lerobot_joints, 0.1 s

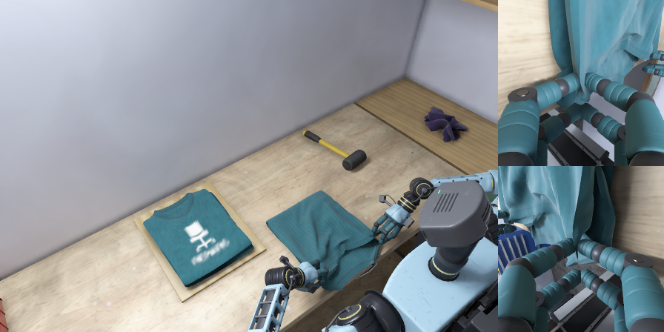R joints 54 91 -71 141 -64 46 -55, 304 -137 931, 1 73 -68, -6 -68 -73, 0, tips 19 -11 129, 19 4 127, -19 5 128, -19 -5 128. L joints 33 86 -49 140 -68 48 -49, 313 123 932, 1 -73 -68, 6 -68 73, 0, tips 18 9 129, 19 -6 128, -19 -5 128, -19 5 128. Torso joints 662. Base. Camera -96 610 2049, 61 -37 -71, -56 -83 -5
{"right_j1.pos": 53.9, "right_j2.pos": 91.3, "right_j3.pos": -70.6, "right_j4.pos": 140.7, "right_j5.pos": -63.6, "right_j6.pos": 46.4, "right_j7.pos": -54.8, "right_grip.pos": 0, "right_thumb_x.pos": 19.0, "right_thumb_y.pos": -10.7, "right_thumb_z.pos": 129.3, "right_index_x.pos": 18.6, "right_index_y.pos": 4.2, "right_index_z.pos": 127.1, "right_middle_x.pos": -18.6, "right_middle_y.pos": 4.7, "right_middle_z.pos": 127.6, "right_ring_x.pos": -18.6, "right_ring_y.pos": -5.1, "right_ring_z.pos": 127.7, "left_j1.pos": 33.4, "left_j2.pos": 86.1, "left_j3.pos": -48.6, "left_j4.pos": 139.7, "left_j5.pos": -68.2, "left_j6.pos": 48.0, "left_j7.pos": -49.1, "left_grip.pos": 0, "left_thumb_x.pos": 18.5, "left_thumb_y.pos": 9.1, "left_thumb_z.pos": 129.0, "left_index_x.pos": 18.6, "left_index_y.pos": -5.6, "left_index_z.pos": 128.0, "left_middle_x.pos": -18.6, "left_middle_y.pos": -4.8, "left_middle_z.pos": 127.5, "left_ring_x.pos": -18.6, "left_ring_y.pos": 5.0, "left_ring_z.pos": 127.6, "t1.pos": 662.4, "forward.pos": 0.0, "left.pos": 0.0, "turn_left.pos": 0.0}

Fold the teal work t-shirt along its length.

{"right_j1.pos": 53.4, "right_j2.pos": 91.9, "right_j3.pos": -71.1, "right_j4.pos": 140.3, "right_j5.pos": -62.6, "right_j6.pos": 46.3, "right_j7.pos": -58.2, "right_grip.pos": 0, "right_thumb_x.pos": 18.7, "right_thumb_y.pos": 9.8, "right_thumb_z.pos": 118.1, "right_index_x.pos": 18.6, "right_index_y.pos": -20.7, "right_index_z.pos": 110.4, "right_middle_x.pos": -18.6, "right_middle_y.pos": -20.3, "right_middle_z.pos": 110.7, "right_ring_x.pos": -18.6, "right_ring_y.pos": 19.6, "right_ring_z.pos": 111.3, "left_j1.pos": 32.8, "left_j2.pos": 86.8, "left_j3.pos": -49.0, "left_j4.pos": 139.3, "left_j5.pos": -67.2, "left_j6.pos": 48.0, "left_j7.pos": -52.0, "left_grip.pos": 0, "left_thumb_x.pos": 18.7, "left_thumb_y.pos": -9.1, "left_thumb_z.pos": 118.7, "left_index_x.pos": 18.6, "left_index_y.pos": 20.2, "left_index_z.pos": 111.3, "left_middle_x.pos": -18.6, "left_middle_y.pos": 20.2, "left_middle_z.pos": 110.5, "left_ring_x.pos": -18.6, "left_ring_y.pos": -19.8, "left_ring_z.pos": 111.3, "t1.pos": 662.4, "forward.pos": 0.2, "left.pos": 0.0, "turn_left.pos": 0.0}
